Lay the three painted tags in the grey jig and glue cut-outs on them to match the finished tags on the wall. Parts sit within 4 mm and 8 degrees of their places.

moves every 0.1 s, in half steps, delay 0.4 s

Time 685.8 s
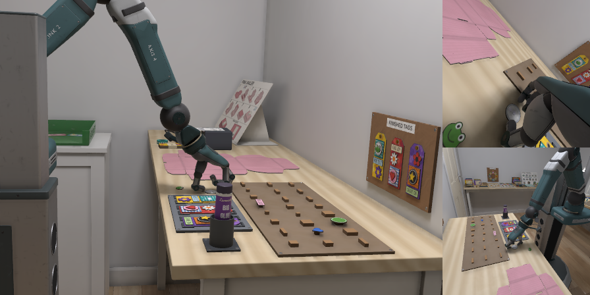C510 R495583575500600500594500535026t516518606i516575607m506544574e428453546

hold
R500502500500500500500i501496501
R498502499i500495500
hold
Rt500502500i500497500
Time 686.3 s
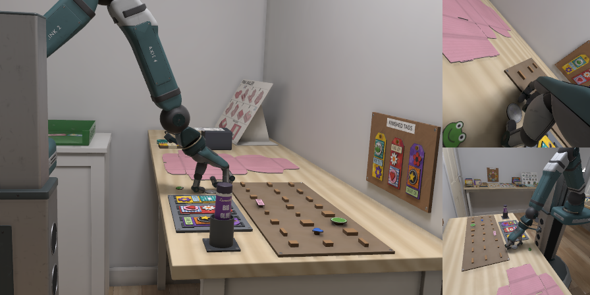C510 R495583575500600500594500535025t516519606i516575607m506544574e429454546

Rt500499500i500499500
Rt500501499i500498499m500500498
Rm500500497
Rt500503499i500497499m500500497
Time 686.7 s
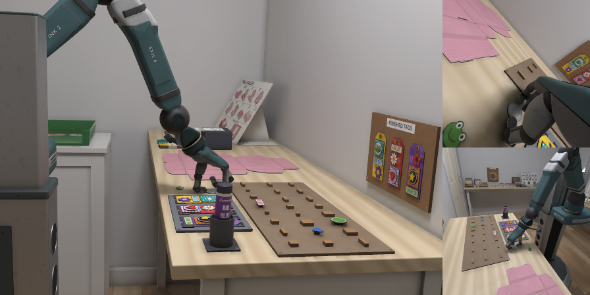C510 R495583575500600500594500535018t517523607i517569607m506544574e428454546

Rm500500497
Rm500500497
Rt500502499m500500497
R502500501m500500497
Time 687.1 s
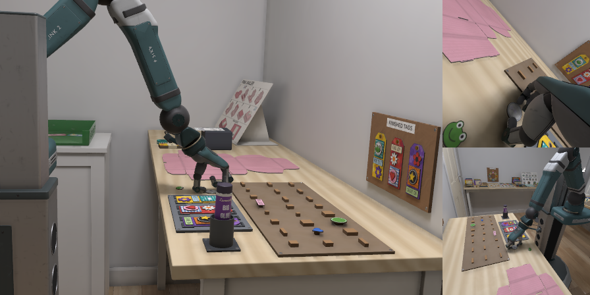C510 R494583575500600500594500535018t517523606i517569607m506544573e428454546

R502494501
R500482500
R499464497
R498452489500502500500
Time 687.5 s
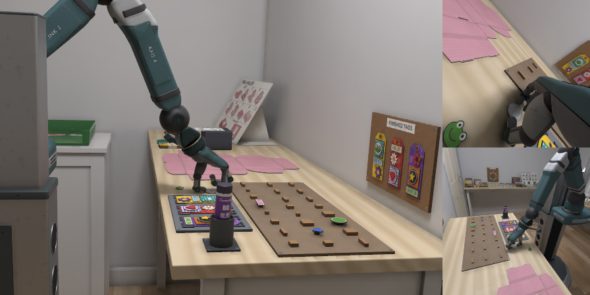C510 R494583575500600500594500535018t517523607i517569607m506544569e428454546

R497458463500508500500
R494472436500514500500
R494488419500518500500
R495500412500518500500
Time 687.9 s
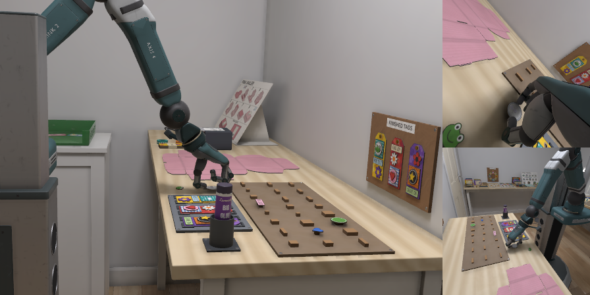C510 R495579575500600500594500535018t517523606i517569607m506544567e426451545

R495506423498516499500
R495506445497510501500
R499502470499506502500
R500500487500502500500
